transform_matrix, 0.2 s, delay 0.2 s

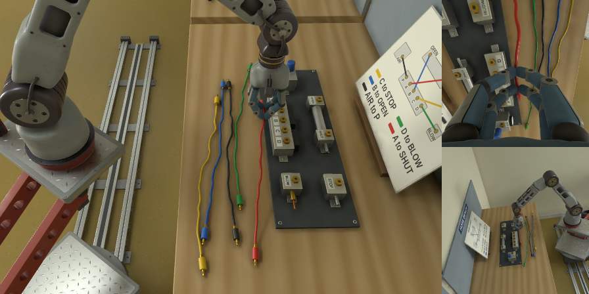R 628 -408 152, -4 -3 -100, -49 87 -1, 0, tips 19 -4 147, 18 7 147, -18 12 147, -18 -4 147. Base. Camera 18 -694 828, 51 36 -78, 58 -82 0
matrix: -0.872 -0.488 -0.036 0.628 -0.487 0.873 -0.031 -0.408 0.047 -0.009 -0.999 0.152; gripper: 0.000; thumb: 0.019 -0.004 0.147; index: 0.018 0.007 0.147; middle: -0.018 0.012 0.147; ring: -0.018 -0.004 0.147
base: 0.000 0.000 0.000

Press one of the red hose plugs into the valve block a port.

matrix: -0.880 -0.472 -0.044 0.622 -0.471 0.881 -0.034 -0.420 0.055 -0.009 -0.998 0.128; thumb: 0.019 0.009 0.139; index: 0.018 -0.014 0.136; middle: -0.018 -0.011 0.137; ring: -0.018 0.019 0.135
